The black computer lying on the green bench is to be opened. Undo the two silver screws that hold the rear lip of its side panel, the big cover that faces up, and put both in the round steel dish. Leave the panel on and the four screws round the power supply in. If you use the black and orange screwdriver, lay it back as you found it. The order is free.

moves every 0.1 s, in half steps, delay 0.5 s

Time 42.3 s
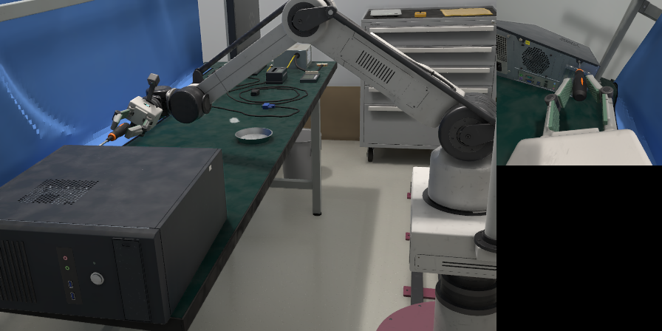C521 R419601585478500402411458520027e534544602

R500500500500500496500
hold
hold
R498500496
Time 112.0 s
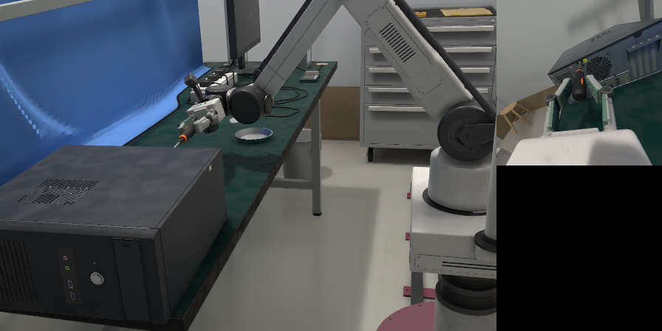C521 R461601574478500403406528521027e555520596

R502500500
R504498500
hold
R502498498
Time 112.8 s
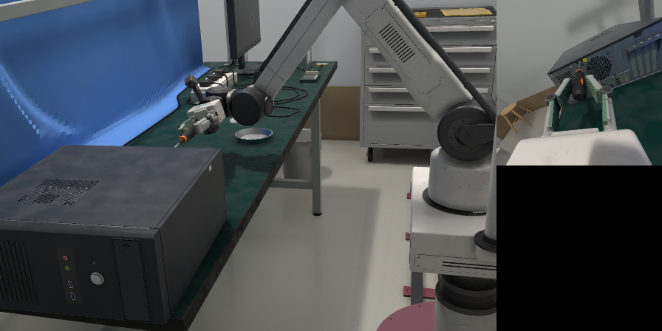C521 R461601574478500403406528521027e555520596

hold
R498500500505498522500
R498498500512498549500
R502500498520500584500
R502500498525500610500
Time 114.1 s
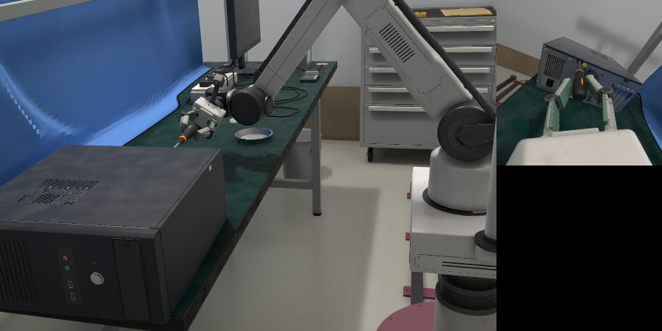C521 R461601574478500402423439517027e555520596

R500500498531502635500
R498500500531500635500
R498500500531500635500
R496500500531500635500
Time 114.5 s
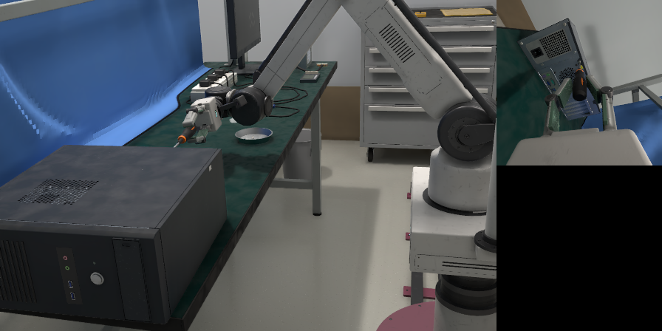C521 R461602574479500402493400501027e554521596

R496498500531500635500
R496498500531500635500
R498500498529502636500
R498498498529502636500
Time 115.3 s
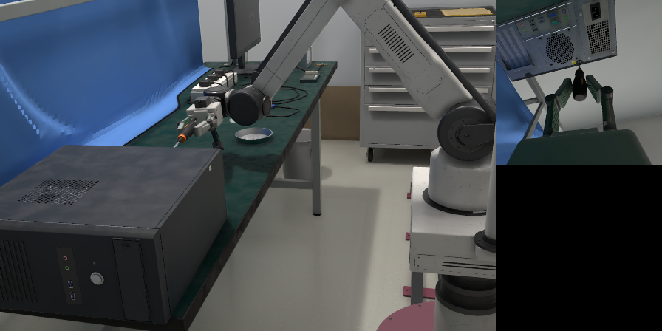C521 R460602574479500402598502479027e554521596

R500496504519502586500
R501498508506502535500
R503500510495502489500
R503500508489502459500
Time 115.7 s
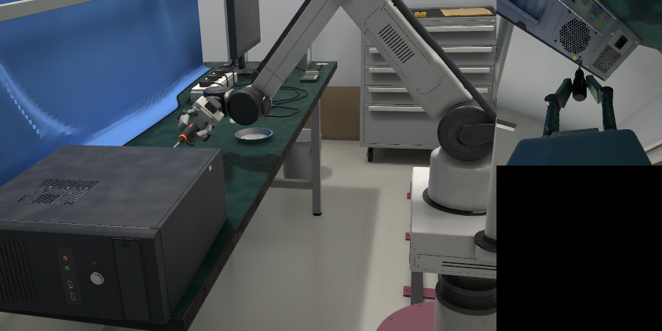C521 R460602574479500402564575487027e554521596

R502502502481502424500
R500502500475500394500
R500502500471500375500
R500502500470500367500
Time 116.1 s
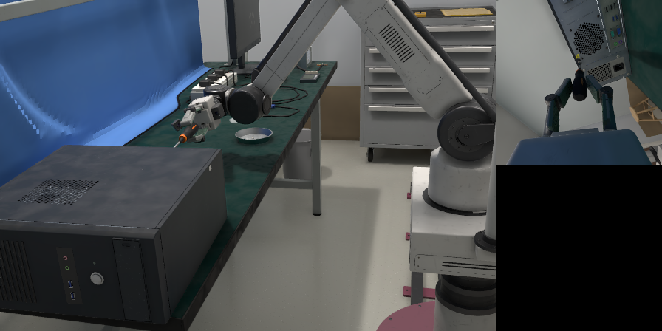C521 R460601575479501402524597496027e554521596

R500502500469498365500
R500502500469498365500
R500502500469498365500
R504498500471500364500
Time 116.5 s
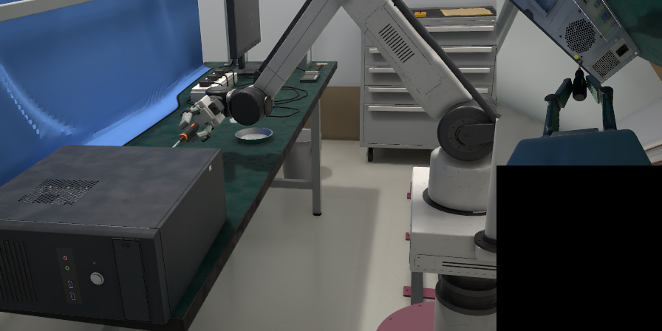C521 R461602575478500402566574485027e554521597

R504498500471500364500
R504500500469500365500
R502500500469500365500
R502498500469500365500
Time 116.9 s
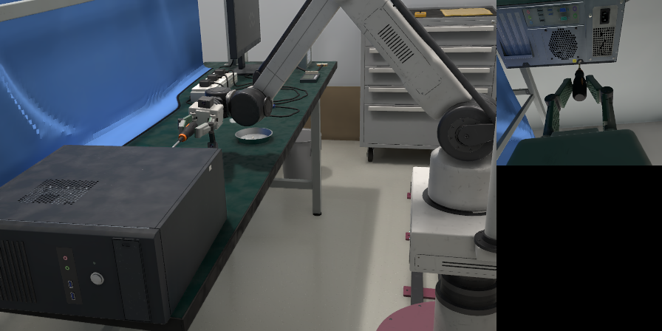C521 R461602575478500402598500478027e554521597

R502498500469500365500
R502498500469500365500
R500498500469500365500
R500496500469500365500
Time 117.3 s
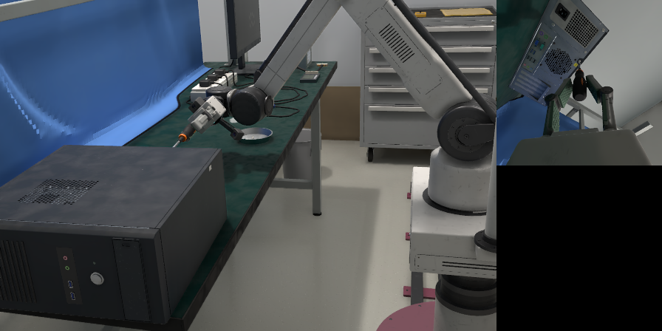C521 R461602575478500402566426485027e555521597

R500498500469500365500
R500498500469500365500
R498498500469500365500
R498498500469500365500
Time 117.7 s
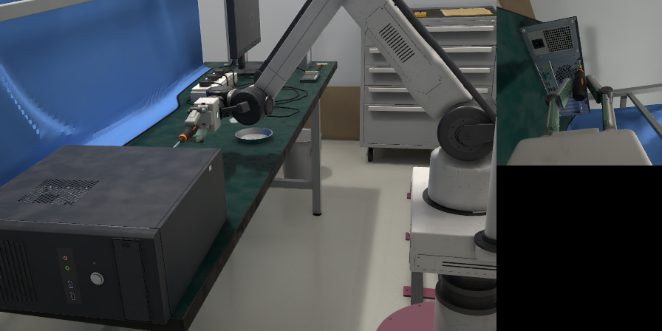C521 R462602575478500402490400502027e555520597

R498498500469500365500
R500500500470502373500
R502500500479502410500
hold
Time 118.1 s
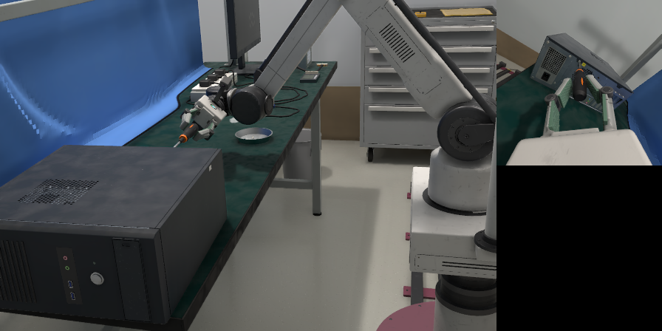C521 R461601575478500402422440517027e555520597

hold
hold
hold
R496502497
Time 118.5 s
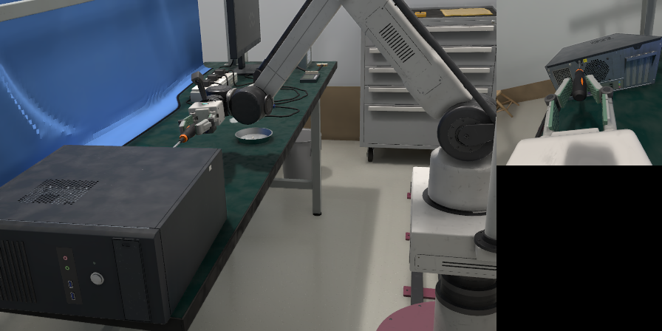C521 R461601575478500402404517522027e555520597

R493504493
R495502493
R501500494
R505498495500500498500
R508498497
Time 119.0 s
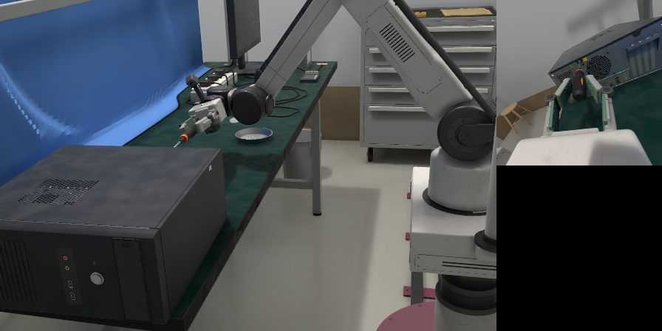C521 R461601575478500403407528521027e555520597

R504498498
R498498498500498500500
R494498499
R492498499
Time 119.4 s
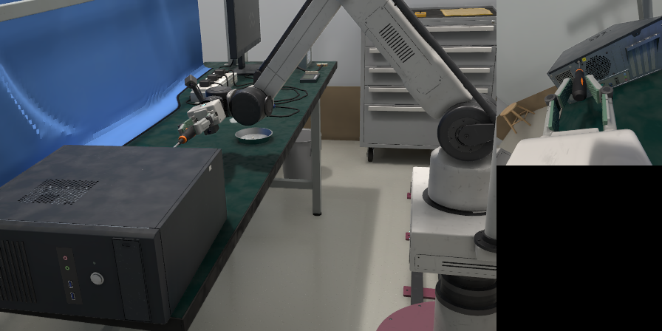C521 R461602574477500403407528522027e555520597

R496498500
R500498500
R504498500
R506500499
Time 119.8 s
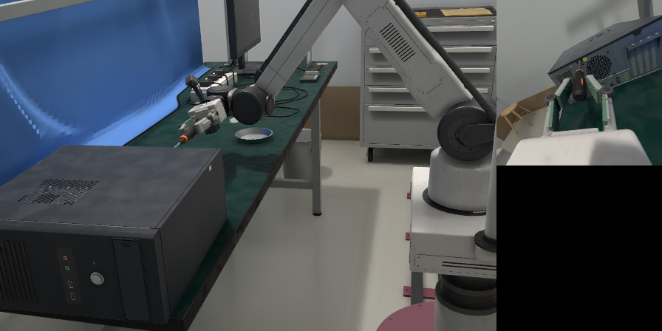C521 R461601574478500403407529521027e555520596

R504502500
R500504500
R498504500
R496506500
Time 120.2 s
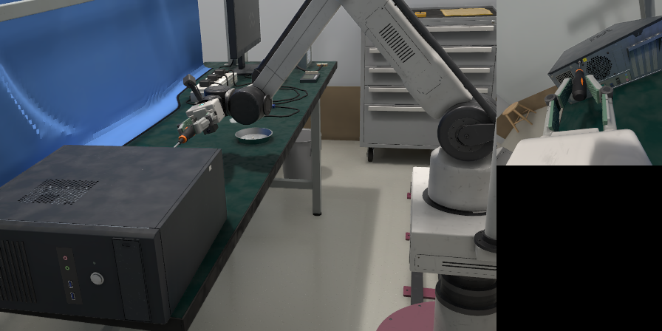C521 R461601574479500402407529521027e555520596

R498504500
R502500500
hold
R504496500
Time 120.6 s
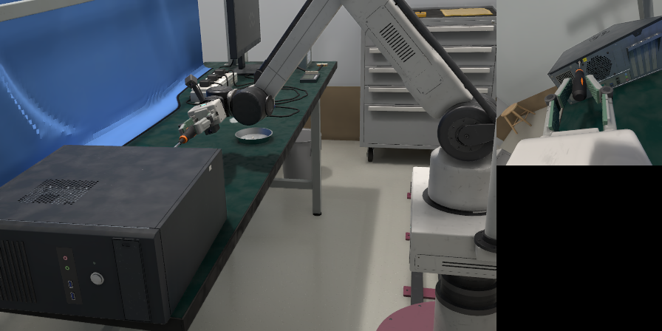C521 R461601574478500403407529521027e555520596

R500496498
hold
hold
R500500498
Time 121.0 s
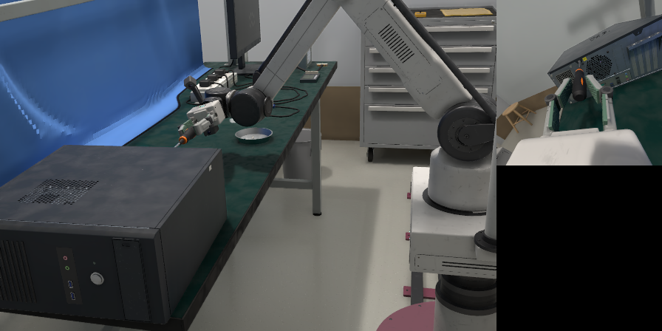C521 R461602574478500402407529521027e554521597

hold
hold
R500502498503500524500
R500500498510500549500
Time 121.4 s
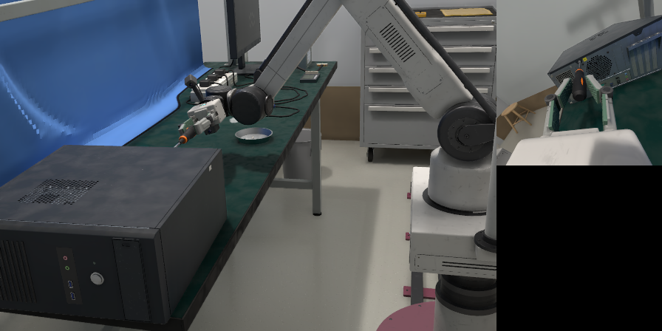C521 R461601574478500402407529521027e555520596

R500500498518500584500
R500500498526500612500
R500502498528500630500
R500504498529500636500
R500500498531500635500
R500502498531502635500
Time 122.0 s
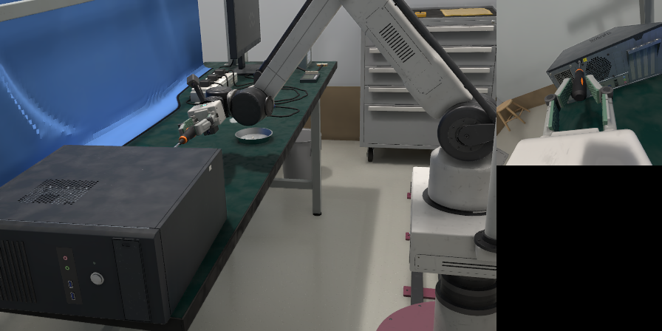C521 R461602574478500402404518522027e555520596

R500500498531502635500
R498500498531500637500
R496500498531500637500
R496500498531500637500
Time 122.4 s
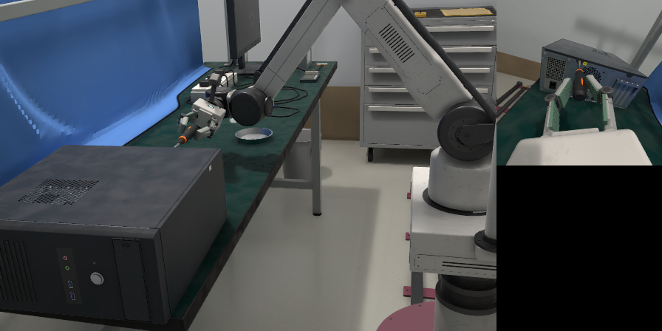C521 R461602574478499402417448519027e554521596

R498502498529502636500
R498502498529502636500
R500498498531502637500
R498500498531502637500
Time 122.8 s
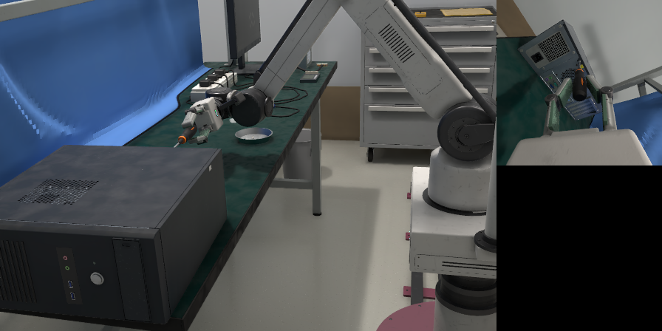C521 R461602574478500402481402504027e554521596

R498500498531502637500
R498498498531502635500
R498498498531502635500
R498498498531502637500
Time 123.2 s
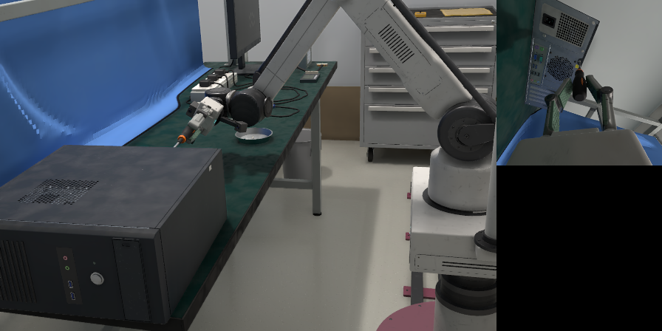C521 R461602574478499402558420488027e554521597

R498498498531502637500
R498496498531502637500
R500496498531502635500
R500498500528502628500
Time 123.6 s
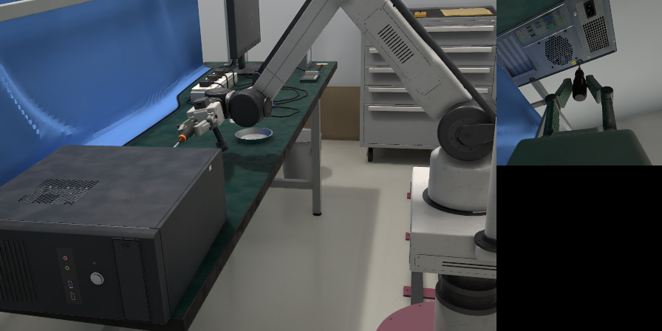C521 R461602574479499402597491479027e554521597

R500500504517502587500
R501498508507502537500
R499498510497500490500
R499500506489500459500
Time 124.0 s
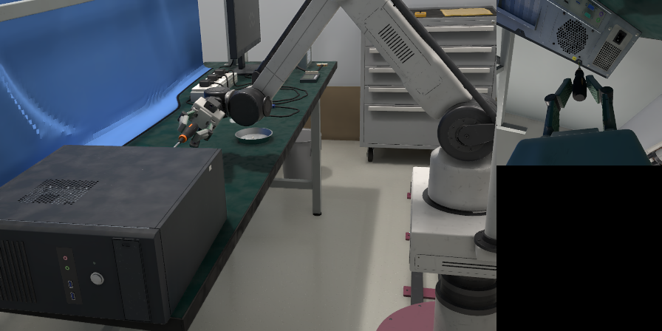C521 R461602574479500402572568485027e554521596

R498502502481500424500
R500502500475500394500
R502500500473500374500
R502502500472500368500
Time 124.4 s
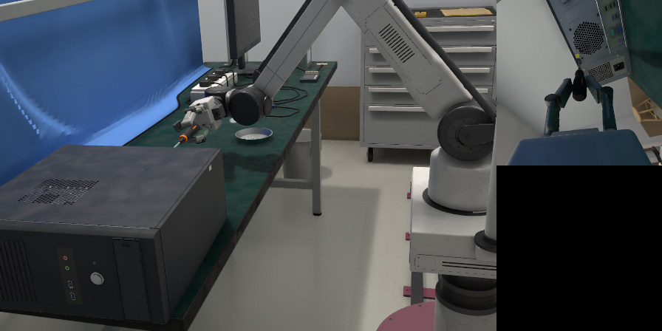C521 R461602574478500402524597495027e554521597

R502500500472500366500
R502502500469500365500
R502500500469500365500
R502500500469500365500
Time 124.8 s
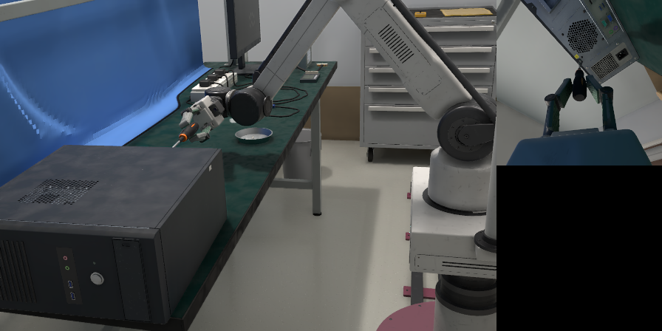C521 R461602575478499402558580486027e554521597

R500500500469498365500
R500500500469498365500
R500500500469500365500
R502500500469500365500
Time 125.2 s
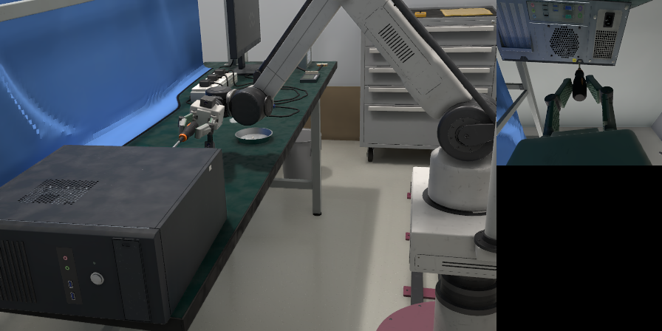C521 R461602575478500402597511478027e554521597

R502500500469500365500
R502500500469500365500
R502498500469500365500
R500498500469500365500
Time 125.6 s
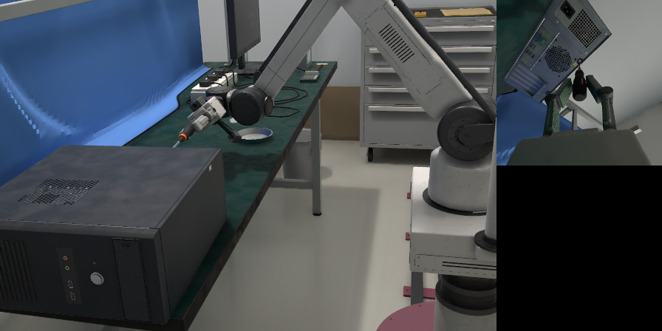C521 R461602575478500402573434484027e554521597

R500498500469500365500
R500498500469500365500
R500498500469500365500
R500498500469500365500
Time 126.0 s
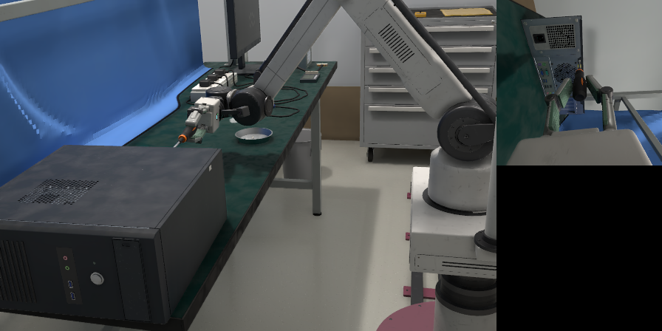C521 R461602575478500402501400500027e554521597

R498498500469500365500
R498500500470500373500
R498500500479500410500
R500498500490500453500
